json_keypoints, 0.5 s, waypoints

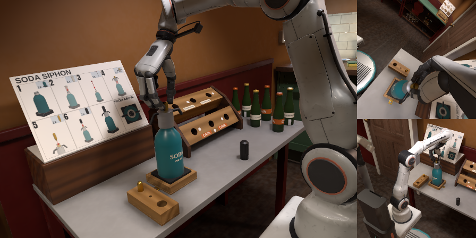R 580 -12 1058, 0 -18 -98, 9 98 -18, 22, tips 21 45 176, 34 88 178, 9 89 178, -14 57 94, -31 55 85. Base. Camera -41 544 1278, 67 -67 -32, -72 -69 -8
{"arm": {"points": [580.3, 9.3, 1176.4, 578.1, -33.0, 1062.1, 581.8, 8.4, 1054.5], "thumb": [21.4, 44.8, 176.4], "index": [33.6, 88.1, 178.0], "middle": [9.0, 88.6, 177.7], "ring": [-13.9, 57.3, 93.5], "little": [-30.6, 55.2, 85.0]}, "base": [0.0, 0.0, 0.000]}

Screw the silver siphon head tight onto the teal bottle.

{"arm": {"points": [578.5, 8.6, 1175.5, 583.2, -31.6, 1060.9, 578.9, 6.6, 1054.0], "thumb": [21.4, 42.8, 176.4], "index": [33.7, 78.4, 178.1], "middle": [9.0, 86.3, 178.2], "little": [-30.4, 55.1, 85.1]}, "base": [-0.1, 0.0, 0.000]}
